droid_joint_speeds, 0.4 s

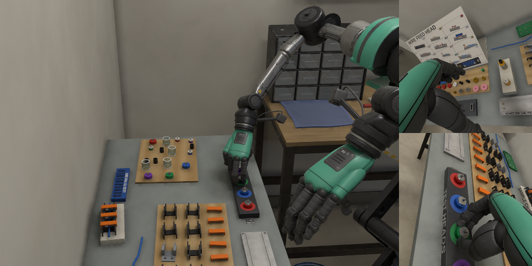R joints 54 95 -83 113 -66 25 130, 375 -355 33, 3 2 -100, 72 69 4, 15, tips 12 31 124, 24 60 126, 5 62 125, -10 43 56, -22 42 51. L joints 66 34 -32 101 42 -103 34, 564 191 322, 0 0 -100, -100 0 0, 96, tips 15 12 123, 21 -106 124, 4 -106 125, -13 -107 122, -28 -104 102. Torso joints 283. Base. Camera 1029 693 827, -39 -79 -47, -90 44 0

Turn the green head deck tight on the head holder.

[0.00, 0.01, 0.01, 0.01, -0.02, 0.00, 0.04, 0.81, -0.032, -0.077, 0.030, 0.009, 0.042, 0.015, 0.000, 0.038, 0.016, 0.000, 0.000, 0.000, 0.000, 0.000, 0.000, 0.00, 0.00, 0.00, 0.00, 0.00, 0.00, 0.00, 0.00, 0.000, 0.000, 0.000, 0.000, 0.000, 0.000, 0.000, 0.000, 0.000, 0.000, 0.000, 0.000, 0.000, 0.000, 0.000, 0.000, 0.000, 0.000, 0.000]
